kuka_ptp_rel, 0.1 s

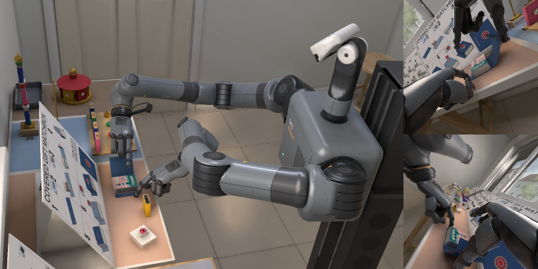R joints 35 52 -17 83 119 -82 -69, 581 -202 828, 0 46 -89, 2 89 46, 72, tips 17 -14 122, 29 105 124, 6 44 75, -13 40 67. L joints 91 5 -91 79 -133 98 -58, 483 -134 744, 21 10 -97, -88 -42 -24, 0, tips 35 -77 95, 30 -111 120, 6 -40 65, -13 -38 59. Torso joints 512. Base. Camera 531 977 1781, -12 -80 -58, -99 9 8

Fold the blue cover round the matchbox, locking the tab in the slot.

R: PTP_REL {A1 -0.01, A2 0.42, A3 -0.82, A4 1.66, A5 -0.62, A6 1.25, A7 1.13}
L: PTP_REL {A1 -0.16, A2 -0.23, A3 -0.16, A4 -0.21, A5 -0.14, A6 -0.07, A7 0.11}
L: SET_index({index_x 0.4, index_y 1.0, index_z 0.6})
SET_torso({t1 2.2})
